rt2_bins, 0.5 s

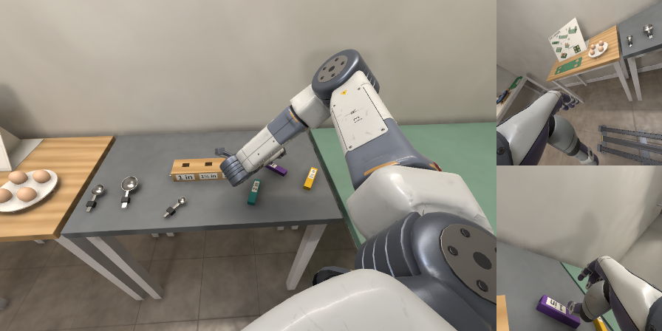R 510 -465 73, 10 -61 -79, 17 -77 62, 28, tips 15 17 124, 15 77 125, 6 43 74, -10 40 66, -22 39 60. L 342 516 256, 0 0 -100, -100 0 0, 96, tips 15 12 123, 21 -106 124, 4 -106 125, -13 -107 122, -28 -104 102. Base. Head -37 45. Camera 115 -49 583, 56 -43 -71, -60 -80 0

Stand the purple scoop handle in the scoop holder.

0 140 130 126 185 163 130 170 128 128 128 128 128 128 128 128 128 128 128 128 128 128 128 128 128 128 128 128 128 0 128 128 128 128 128 128 128 128 128 128 128 128 128 128 128 128 128 128 128 128
